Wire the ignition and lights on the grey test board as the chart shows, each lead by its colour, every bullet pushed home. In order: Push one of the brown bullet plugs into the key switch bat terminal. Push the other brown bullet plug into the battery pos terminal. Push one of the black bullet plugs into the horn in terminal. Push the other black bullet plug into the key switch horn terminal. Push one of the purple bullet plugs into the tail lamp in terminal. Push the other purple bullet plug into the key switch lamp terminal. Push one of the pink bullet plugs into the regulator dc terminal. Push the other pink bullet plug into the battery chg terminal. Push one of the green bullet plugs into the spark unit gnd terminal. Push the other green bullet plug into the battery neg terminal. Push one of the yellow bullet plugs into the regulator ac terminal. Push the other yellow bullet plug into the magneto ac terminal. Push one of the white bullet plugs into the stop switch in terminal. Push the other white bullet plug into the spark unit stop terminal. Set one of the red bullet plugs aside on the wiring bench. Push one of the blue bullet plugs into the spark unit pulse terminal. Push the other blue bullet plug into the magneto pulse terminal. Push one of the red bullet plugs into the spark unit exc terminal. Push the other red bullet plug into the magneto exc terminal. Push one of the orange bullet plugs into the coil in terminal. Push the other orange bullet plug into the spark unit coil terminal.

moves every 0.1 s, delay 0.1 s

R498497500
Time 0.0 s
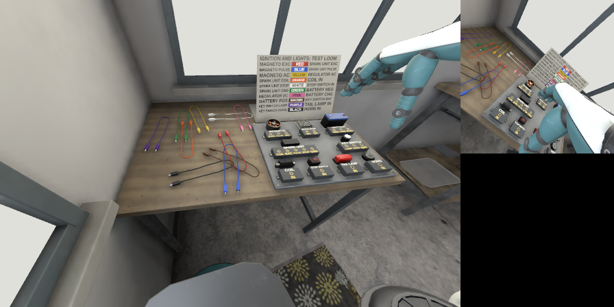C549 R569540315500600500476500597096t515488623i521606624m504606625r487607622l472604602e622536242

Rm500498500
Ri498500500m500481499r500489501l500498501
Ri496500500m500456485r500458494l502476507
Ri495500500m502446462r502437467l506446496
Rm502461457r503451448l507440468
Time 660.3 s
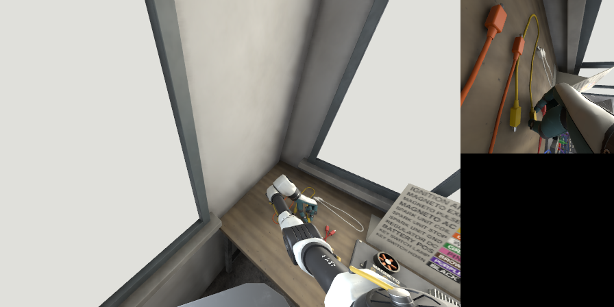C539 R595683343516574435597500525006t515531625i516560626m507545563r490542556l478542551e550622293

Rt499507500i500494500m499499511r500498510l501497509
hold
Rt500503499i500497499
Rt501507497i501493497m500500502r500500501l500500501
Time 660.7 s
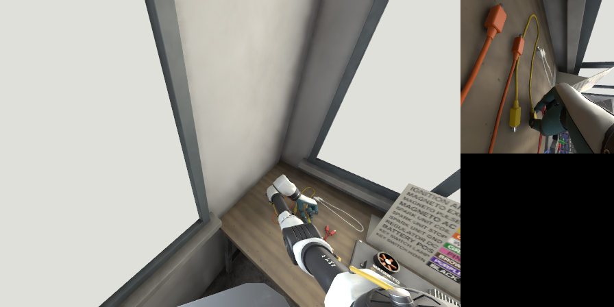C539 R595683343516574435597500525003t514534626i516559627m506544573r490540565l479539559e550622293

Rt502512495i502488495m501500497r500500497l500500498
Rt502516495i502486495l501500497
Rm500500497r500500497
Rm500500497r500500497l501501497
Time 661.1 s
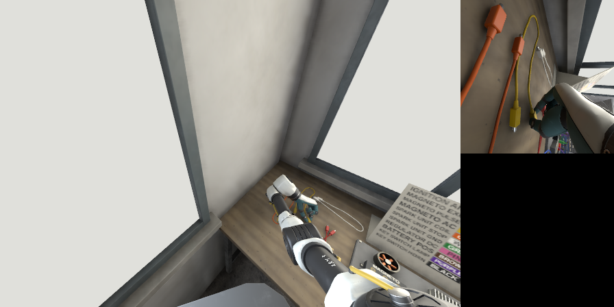C539 R595683343516574435597500525001t515535624i516557625m507544571r490540563l479539557e550622293

Rm500500497
Rt503514495m500500497r500500497l500500498
Rm500500497r500501497l500500498
Rt502511496i502490496r500500498
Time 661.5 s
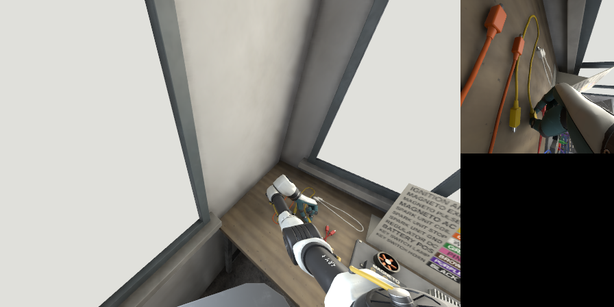C539 R595683343516574435597500525001t515535624i516557626m507544567r490540559l479540554e550622293

R500498499501501500500t500504499i500496499m500500501r500500501l500501500
R500497499502504500500t500499500i500501500l500500501
R501496498503509501500t500497500i500503500
R501496497505515501500t500495500i499505500r500500501l501500501
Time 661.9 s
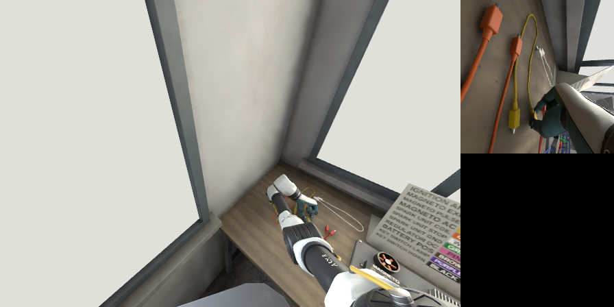C539 R595683343514575435598500521003t514533624i516559626m507544568r490540560l479540554e550622293

R502496497507519501500i499506500m500500502r500500502l500500502
R502497497507521500500t500498500i499504500r500500504
R502497497505517500500m500500502r500500504
R501497497504512500500m500500502l500500502
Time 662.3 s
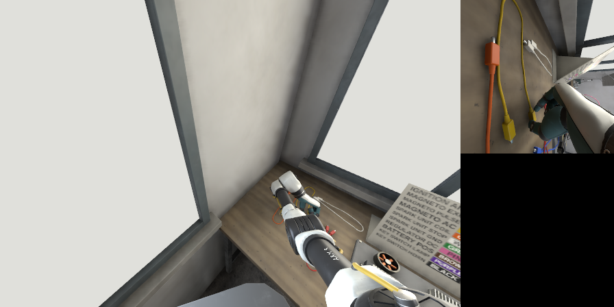C539 R596683343498580440600500496010t514529624i515564626m507544570r490540563l478540556e552618297

R500497498502506500500m500500502r500500502
Rm500500502l500500502
Rm499500502r500500501
Ri500499500l500500501
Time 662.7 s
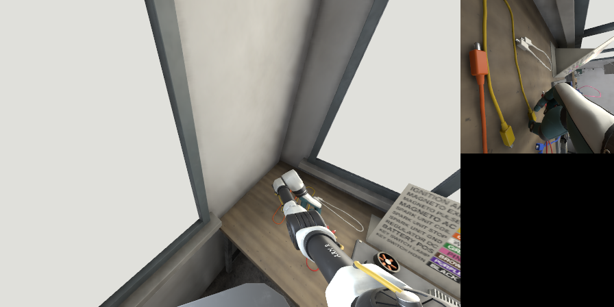C539 R596683343493582443599500488010t514529624i515564626m506544573r490540565l478540558e553616299

Rm500500502l501499501
R499498498502501500500t501501500
R499497498503503499500
R500497498506507499500
R500496498510512498500
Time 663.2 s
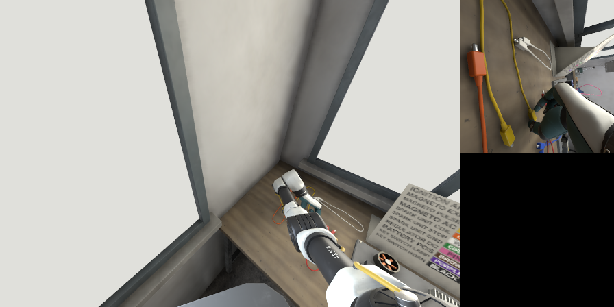C539 R595683343492583445599500486009t515530624i515564626m507544574r490540566l479539559e553617298

R500497497513515497500
R499498497514516496500
R499499497512514497500
R499499498508510497500
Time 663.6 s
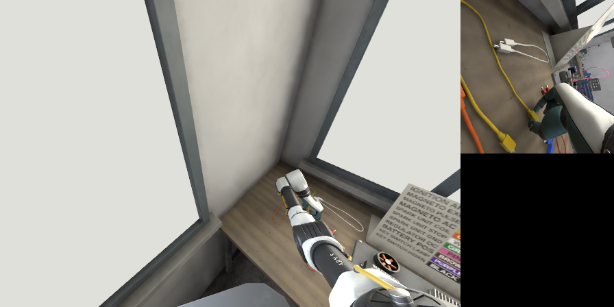C539 R595683343487592462594500467009t515530624i515564626m507544574r490540566l479539559e557620293

R499499498505506498500
hold
hold
hold
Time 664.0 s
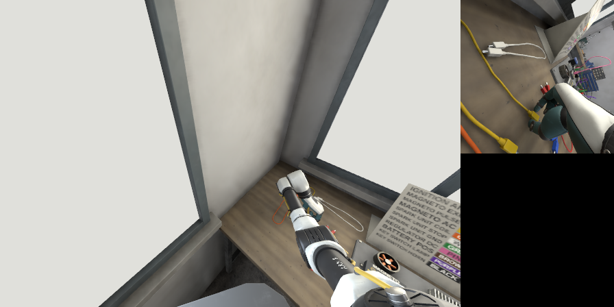C539 R595683343486594469592500460009t515530624i515563626m507544574r490540566l479539559e559622291

Rt500504500i501494500
hold
Rt500505500i501493500
Rt500504500i501493500
Rt500502500i501492499
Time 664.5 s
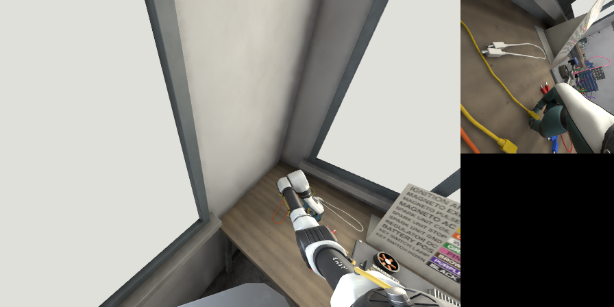C539 R595683343486594469592500460003t515534625i516559626m507544574r490540566l479539559e559622291

Rt500503499i501494498
Rt501508497i502491496m500500497r500501498l500501498
Rt501511496i502489495r500500497l500500497
Rm500500497l501500497
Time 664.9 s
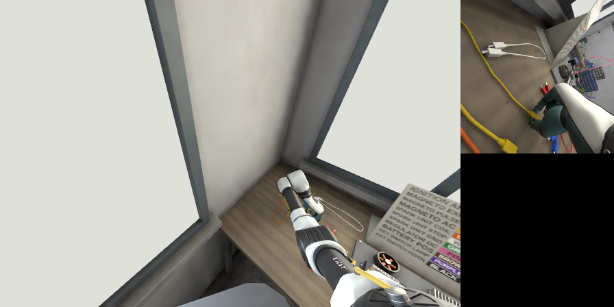C539 R595683343486594469592500460001t515535624i516557626m507544572r491541564l479539558e559622291

Rt501510497i502488496m500500497r499500497l501500498
Rm500500497r499500497l501501498
Rm500500497r500500497l500500498
hold
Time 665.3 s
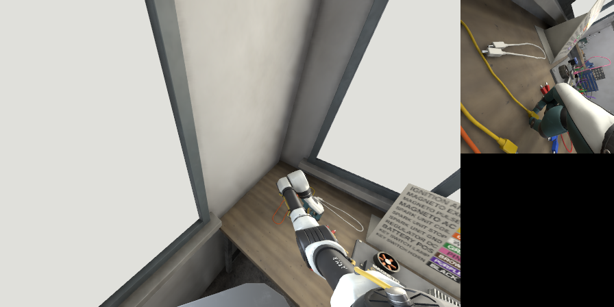C539 R595683343486594469592500460001t515535624i516557626m507544569r490540561l479540555e559622291

Rm500500497r500501497l500500498
R499499499499498501500
R499499499497496502500m500500497r500501498l500501498
R499499498495494502500
R498500496492491503500m500501498r500501499l500501499
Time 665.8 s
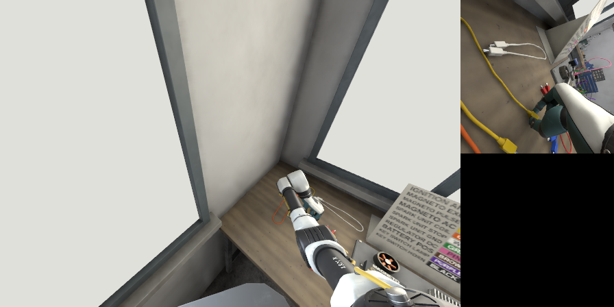C539 R595683343486593467592500462001t515535624i516557626m507544565r490541558l479540552e559622291

R498500495491489503500
R498500494490488503500
R498500494489488502500i501489496m500500499r499501499l500501499
R499500494489487502500
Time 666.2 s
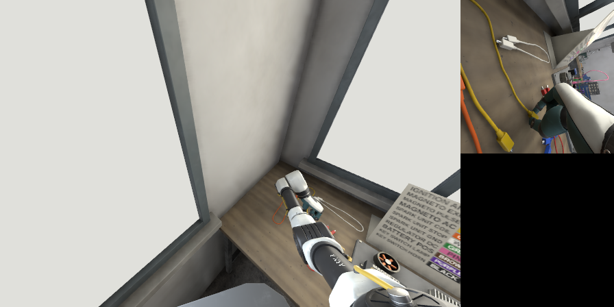C539 R595683341488588455597501475001t516535624i516557626m507545563r490542557l478541551e557621293

R499500495489487501500
R498500495489487501500
R497500495490489501500
R498500494491490500500
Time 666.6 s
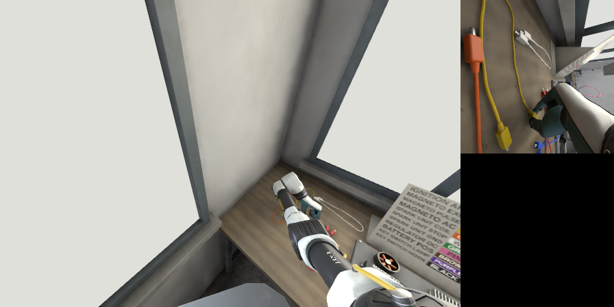C539 R595683339495580440600500492001t516535624i516557626m507545563r490542556l478542551e554620295

R498500495493492500500
R498499496495494500500
hold
hold
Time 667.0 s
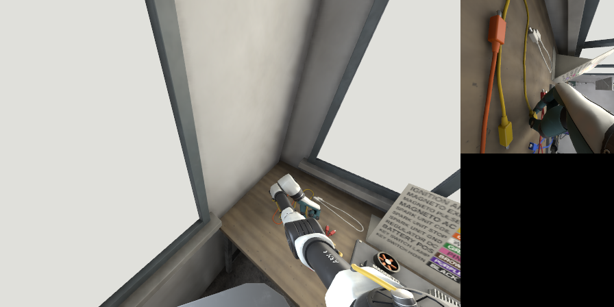C539 R595683338502573432600501503001t516535624i516557626m507545563r490542556l478542551e552620295

Rt501509497i502491497
Rt501506499i501494499m500500501l500500501
Rt501505499i501495499m500499502r500500502l501499502
R500498498t501509498i501491497
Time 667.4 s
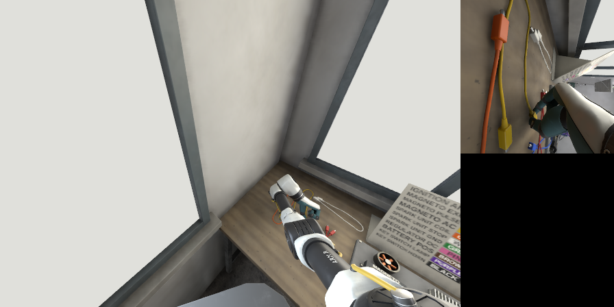C539 R595683338502573432600501504002t516534624i516557626m507545563r490542556l478542551e551620295

R500497498r500500501
R500493499501500500500m500500499r500500499l500500499
R499487502502499500500t500510497l500501499
R499480505505498500500r500501499
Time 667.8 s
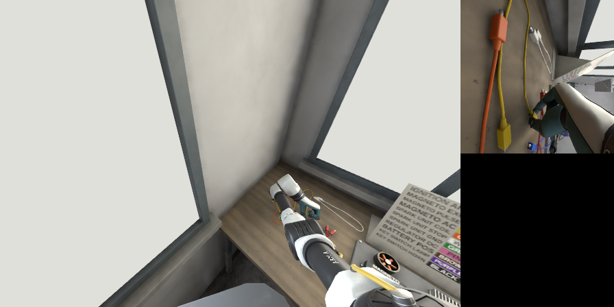C539 R595683338502573432600501504001t516535625i516557626m507544564r490542558l478541552e552621295

R499474510508497500500
R499467515512497500500
R499461521516498501500
R499457526521500502500
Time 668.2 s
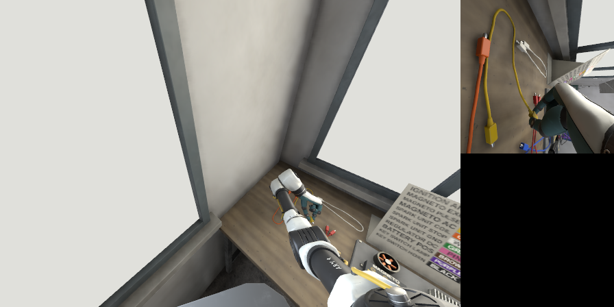C539 R595674342505580440600500508001t515535624i516557626m507544564r490543557l478542551e555624290

R498455529525503501500
R497456530528507500500
R497459530530511498500
R497463529532514496500
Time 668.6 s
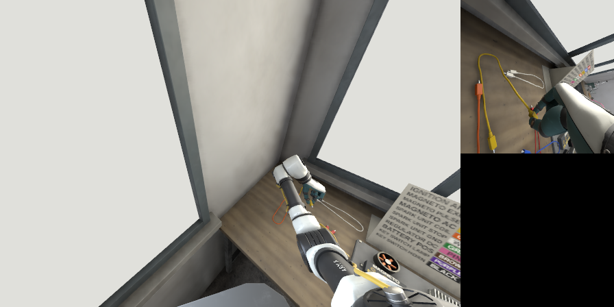C539 R594659354503595468600499504001t515535624i516557626m507544564r490543557l478542551e560623289

R496470526533517493500
R495477522532519490500
R495483518531520488500
R495489512527519489500
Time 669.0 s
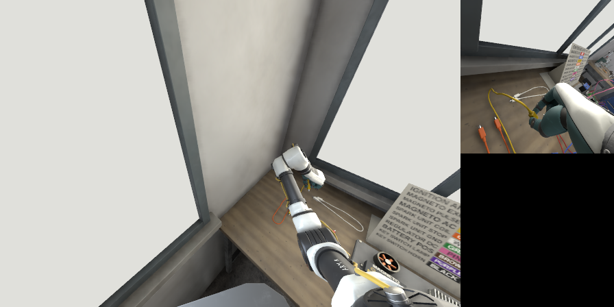C539 R594647367510599510598493480001t515535624i516557626m507544564r490543557l478542551e559623289

R496493507522517490500
R497496504516513492500
R498497502511509495500
R498498500507505497500
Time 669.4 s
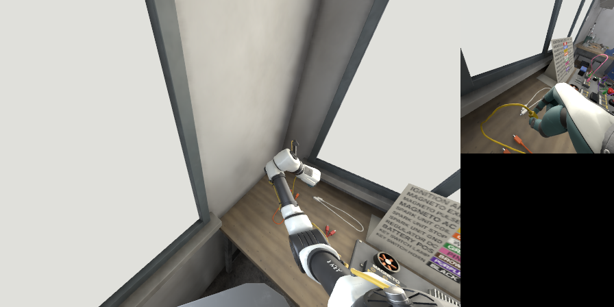C539 R593643372528589535589489456001t515535624i516557626m507544564r490543557l478542551e554625289

hold
hold
hold
hold
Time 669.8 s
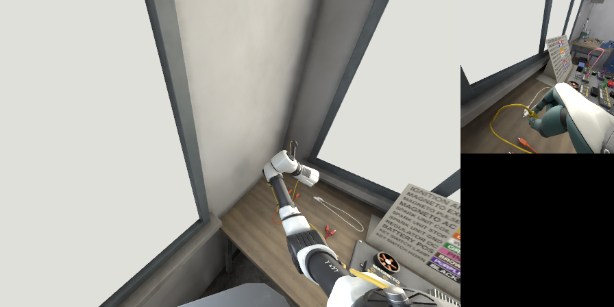C539 R593643373532586539587490451001t515535624i516557626m507544564r490543557l478542551e553625289

hold
hold
Rt502509497m500501499r500500499 B500500498
B499500490
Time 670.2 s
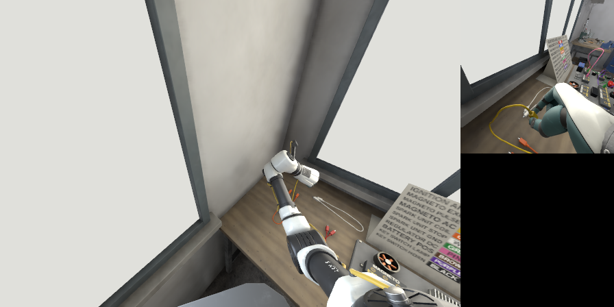C539 R593643373532586539587490451001t515535624i516557626m507544564r490543557l478542551e553625289

B499500478
B498501464
B497501452
B496501443
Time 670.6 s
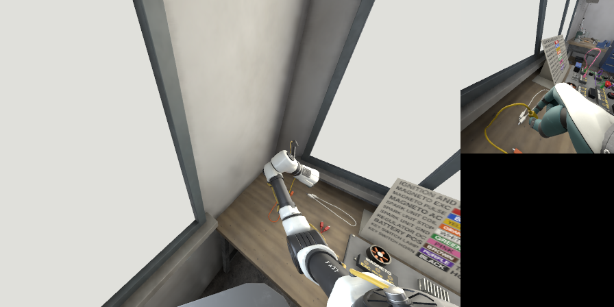C539 R593643372532586539587489451002t516535624i516557626m507545563r490543556l478542551e553625288

B496501434
B496501426
B496501422
B496501418
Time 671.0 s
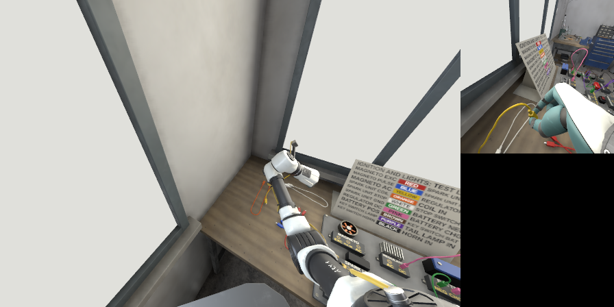C539 R593643373532586539587490451002t516535624i516557626m507545563r490543556l478542551e553625289

B496501419
B496501420
B496501424
B496501430
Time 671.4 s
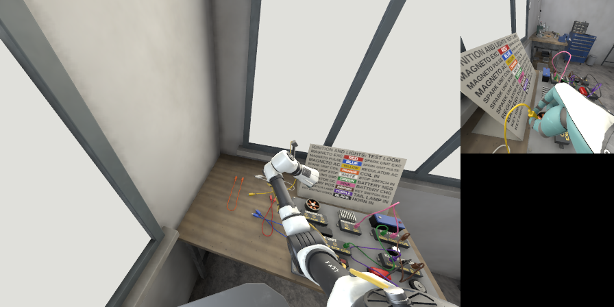C539 R593643373532586539587490451002t516535624i516557626m507545563r490543556l478542551e553625289

B496501438
B497501446
B497501458
B498500469
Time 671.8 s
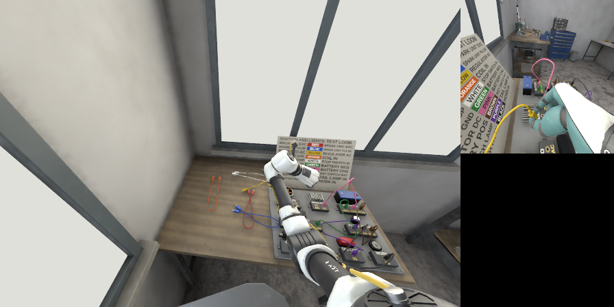C539 R593643373532586539587490451002t516535624i516557626m507545563r490543556l478542551e553625289

B499500483
hold
hold
hold
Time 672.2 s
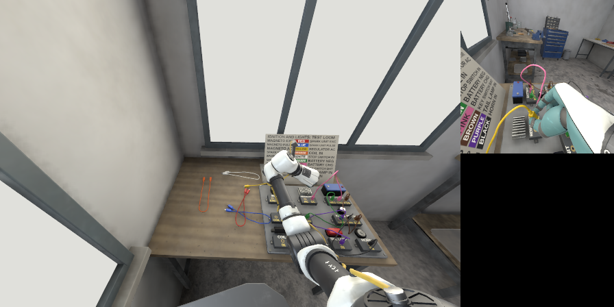C539 R593643373532586539587490451002t516535624i516557626m507545563r490543556l478542551e553625289

hold
hold
hold
hold
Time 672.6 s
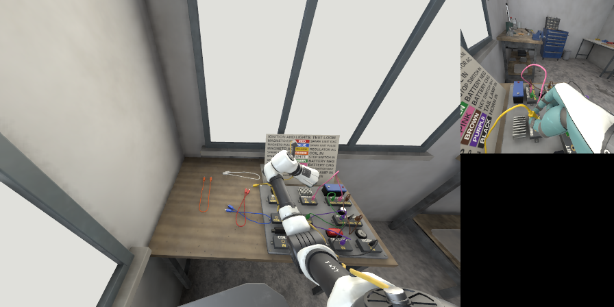C539 R593643373532586539587490451002t516535624i516557626m507545563r490543556l478542551e553625289

hold
R501501497503502500500
R503504494507505499500
R506511490511508498500
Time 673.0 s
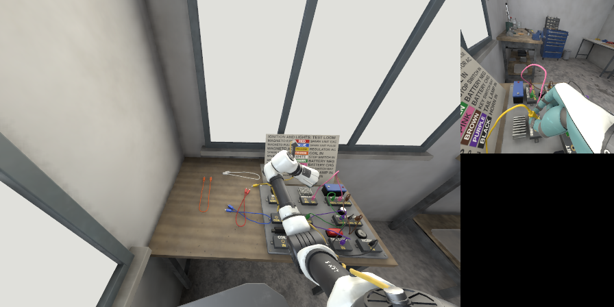C539 R593644373533586540586490451002t516535624i516557626m507545563r490543556l478542551e553625288

R507516489513509498500
R507524488513510498500
R507529489512510497500
R504532490509507498500
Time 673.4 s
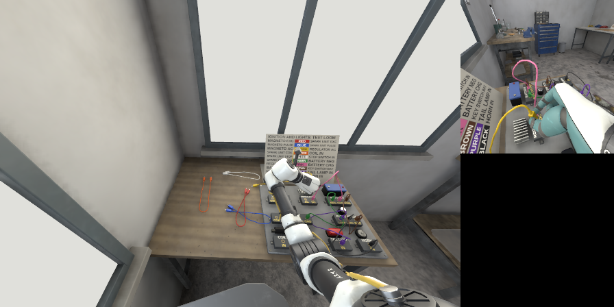C539 R596650369540578549580497440002t516535624i516557626m507545563r490543556l478542551e554628283

R502532492505504498500
R501527495
R500523496501501499500
R500515497
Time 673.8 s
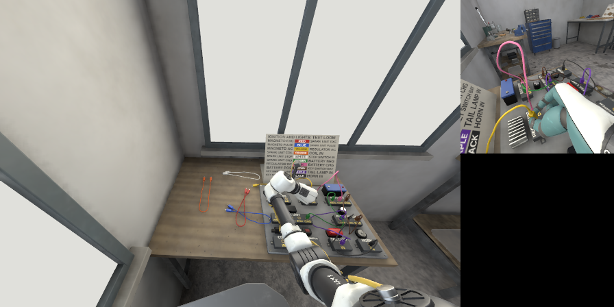C539 R598663367546572552575500434002t516535624i516557626m507545563r490543556l478542551e553631280

R499509498
R500503499
hold
hold
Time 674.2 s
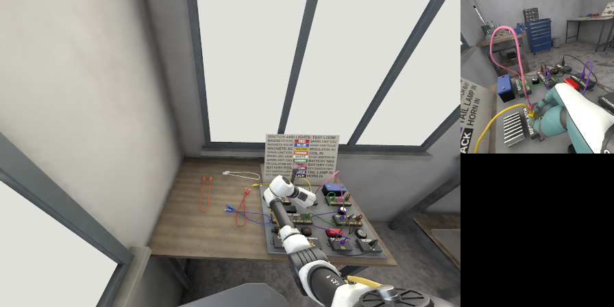C539 R598668366546572552575500434002t516535624i516557626m507545563r490543556l478542551e552631279

hold
R500500499
R500502500
R500503500t501508498i501492498m500499501
R500503500r500500501
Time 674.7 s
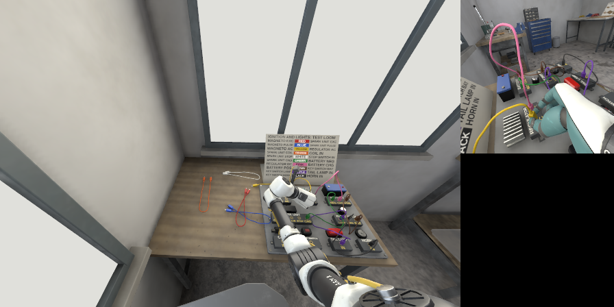C539 R599669366546572552575500434002t516535624i516557626m507545563r490543556l478542551e552631279

R500503499
R499502499t501507498m500500501l501499501
hold
hold
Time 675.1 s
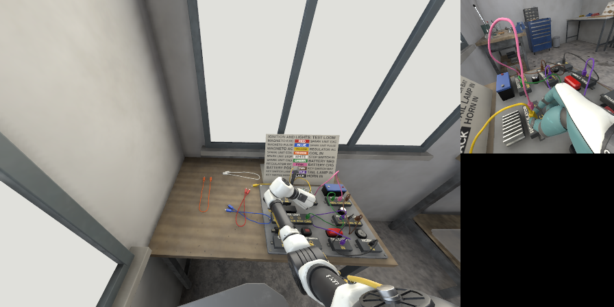C539 R599671366546572552575500434001t516535624i516557626m507545564r490543557l479541552e552631280

hold
R498499498t502510497i502490496
R498499498499500499500i502489496m500500499r500500499l500501499
R497500497498500498500
R496501497
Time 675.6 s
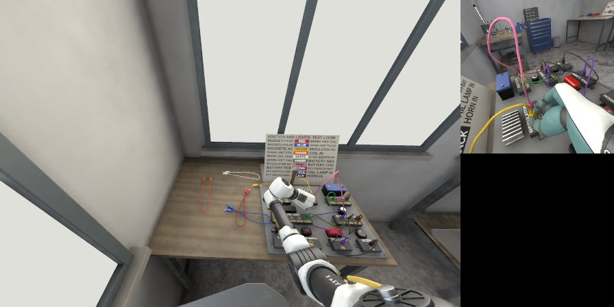C539 R598671366547572552575499434001t516535624i516557626m507545564r490543557l479541552e552631280

R496501497499500499500
R497501497
Rt501512496i502488496m500500499
Rt501514495i502486495
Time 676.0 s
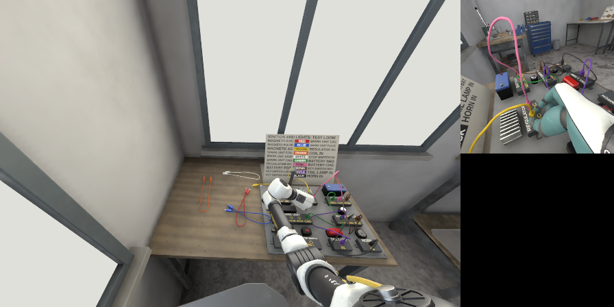C539 R598671366548572551575497434001t516535624i516557626m507545564r490543557l478542551e551631280

Rt500516495i502484494
Rt501517494i503482493
Rt501519493i504480492r500501499
R499500500t503528488i506472486
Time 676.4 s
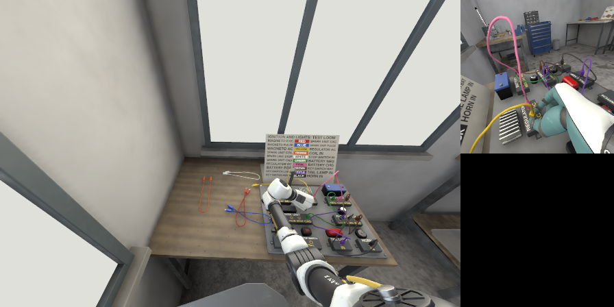C539 R598672365548572551575497434000t516536624i516557626m507545563r490543557l478542551e551631280

R498501500t502522492i501478490
R498503500t503524490i499476488
R498506499t505527488i505473487
R498506499t505530486i506471485
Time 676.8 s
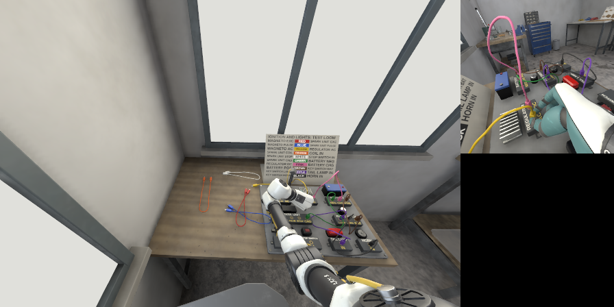C539 R597672366548571551575496434000t515536624i516556626m507545563r490543556l478542551e550631280

hold
R498505500
hold
hold
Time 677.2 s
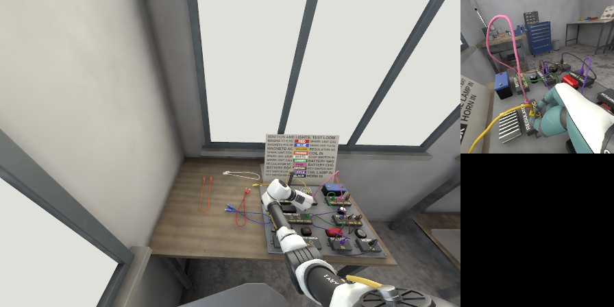C539 R597672366548571551575497434000t516536624i516557626m507545563r490543556l478542551e550631281

hold
Rt504532484i506467482
R499505501
Ri506466481
R499506501
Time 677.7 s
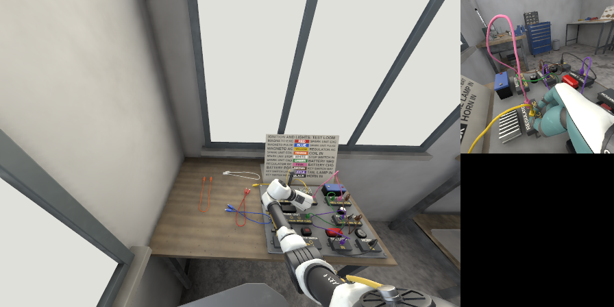C539 R597672366549571551575496434000t516537624i517557626m507545563r490543556l478542551e550631281

R499506501
hold
R499505501
hold
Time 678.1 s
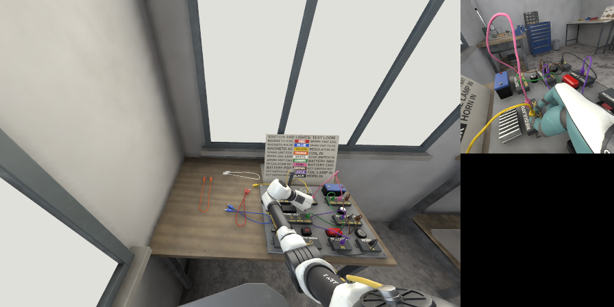C539 R598673366549571551575496434000t517537624i517557626m507545563r490543556l478542551e550631281

hold
hold
Rt504534483i506465480
R499505501t505534482i507464479
Rt505535482
